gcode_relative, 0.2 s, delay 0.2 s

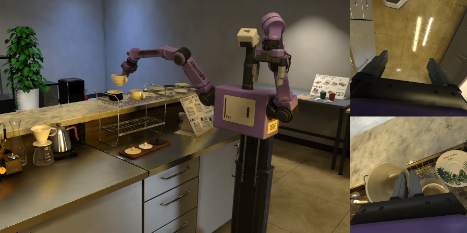R 240 -838 441, -7 -64 -77, -98 18 -6, 11. L 484 329 581, 0 0 -100, 0 100 0, 94. Base. Camera 1693 932 773, -72 -64 -26, -67 74 3

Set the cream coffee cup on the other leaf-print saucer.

T1 G91 G1 X0.0 Y0.0 Z0.0 A0.0 B0.0 C0.0 S0.0
M100 (base) -55.6 0.0 0.0
